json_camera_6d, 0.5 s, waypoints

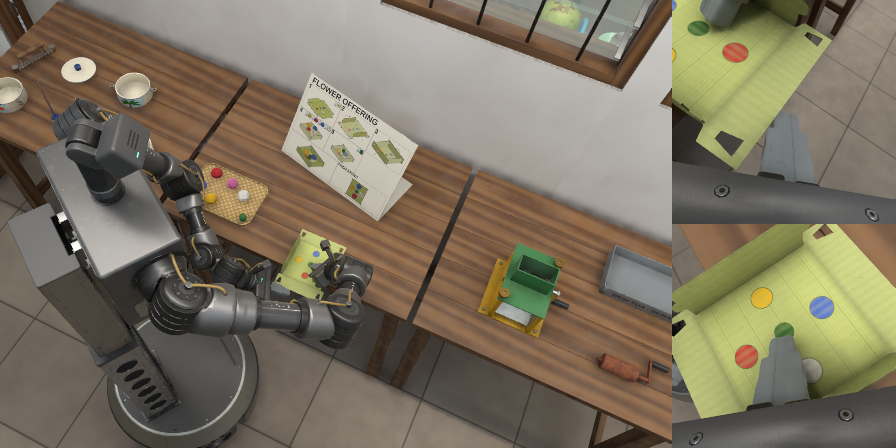R -64 134 1932, -47 -2 88, 72 -59 37, 0. L -155 207 1911, 73 33 59, 0 87 -49, 0. Base. Camera 1768, 5 -49 -87
{"right": {"position": [-0.064, 0.134, 1.932], "rotation": [-0.515, -0.807, -0.290, 0.719, -0.591, 0.366], "gripper": 0.000}, "left": {"position": [-0.155, 0.207, 1.911], "rotation": [0.681, -0.360, -0.638, 0.000, 0.871, -0.491], "gripper": 0.000}, "base": [0.000, 0.000, 0.000]}

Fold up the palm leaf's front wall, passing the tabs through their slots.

{"right": {"position": [-0.065, 0.138, 1.939], "rotation": [-0.513, -0.810, -0.285, 0.720, -0.587, 0.371], "gripper": 0.000}, "left": {"position": [-0.131, 0.184, 1.890], "rotation": [0.681, -0.361, -0.637, 0.002, 0.871, -0.491], "gripper": 0.000}, "base": [0.000, 0.000, 0.000]}
